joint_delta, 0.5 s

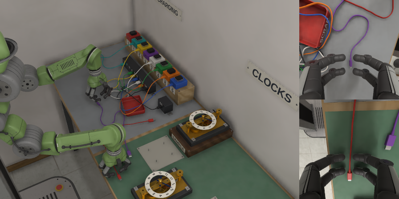R joints 24 -29 45 81 142 124 114, 360 -300 804, -1 9 -100, 100 0 -1, 15, tips 19 -16 131, 18 16 130, -18 17 131, -18 -17 131. L joints -11 -6 33 81 138 134 151, 469 91 861, 1 -12 -99, -99 -12 0, 16, tips 18 16 130, 18 -16 130, -18 -16 130, -18 16 130. Torso joints 766. Base. Camera 89 -1087 1966, 36 64 -68, 87 -49 -1

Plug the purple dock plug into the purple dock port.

R414558521485471584594501t500500500i500501500m500500500r500500500 L500499469514549450547501t499499499i500500500m500500500r500500501 B500500500
